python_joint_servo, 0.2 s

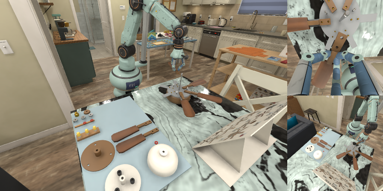R joints -25 11 105 -4 56 153, 402 184 193, 1 0 -100, -59 -81 0, 8, tips 0 -20 145, 9 5 142, -1 6 144. Torso joints 282. Base. Camera 1032 -482 574, -70 43 -57, 53 85 0
arm.servo_j([-0.434, 0.195, 1.836, -0.068, 0.986, 2.667])
arm.gripper.move(0.008)
arm.move_thumb(0.000, -0.020, 0.145)
arm.move_index(0.009, 0.005, 0.142)
arm.move_middle(-0.001, 0.006, 0.144)
torso.move(0.282)
base.move(0.000, 0.000, 0.000)

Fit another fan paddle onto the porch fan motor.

arm.servo_j([-0.441, 0.265, 1.896, -0.070, 0.857, 2.712])
arm.gripper.move(0.023)
arm.move_thumb(0.000, 0.008, 0.129)
arm.move_index(-0.017, -0.010, 0.120)
arm.move_middle(0.027, -0.015, 0.114)
